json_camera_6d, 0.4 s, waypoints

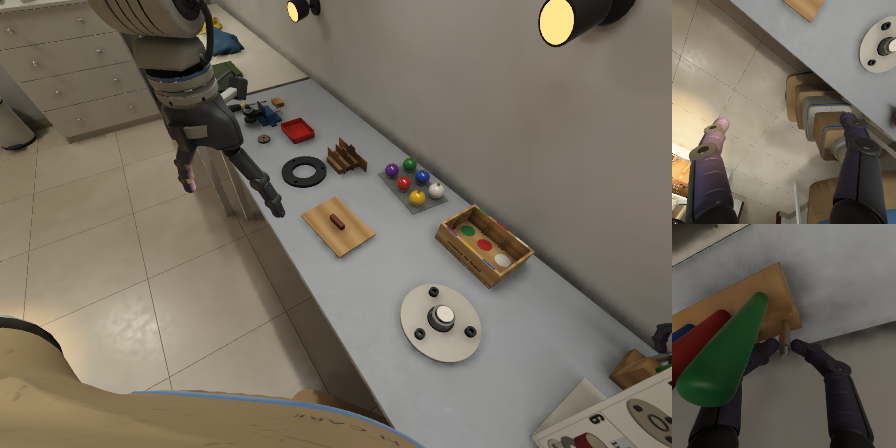R 667 263 562, 18 60 78, -17 -76 63, 12, tips 0 -14 146, 0 15 147. L -152 -40 408, 0 64 77, 94 26 -21, 126, tips 0 75 146, 0 -74 147. Base. Camera 1464, 0 -63 -77
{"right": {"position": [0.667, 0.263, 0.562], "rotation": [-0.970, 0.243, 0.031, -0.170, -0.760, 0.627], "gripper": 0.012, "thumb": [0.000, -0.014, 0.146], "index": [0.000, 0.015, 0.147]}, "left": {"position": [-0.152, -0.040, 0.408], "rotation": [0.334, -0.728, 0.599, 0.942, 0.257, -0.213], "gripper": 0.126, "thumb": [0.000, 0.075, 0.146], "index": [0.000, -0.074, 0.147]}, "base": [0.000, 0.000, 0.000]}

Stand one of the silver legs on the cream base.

{"right": {"position": [0.667, 0.256, 0.555], "rotation": [-0.970, 0.243, 0.031, -0.170, -0.760, 0.627], "gripper": 0.000, "thumb": [0.000, 0.002, 0.138], "index": [0.000, -0.009, 0.135]}, "left": {"position": [-0.151, -0.040, 0.408], "rotation": [0.334, -0.728, 0.599, 0.942, 0.257, -0.213], "gripper": 0.126, "thumb": [0.000, 0.075, 0.146], "index": [0.000, -0.074, 0.147]}, "base": [0.000, 0.000, 0.000]}
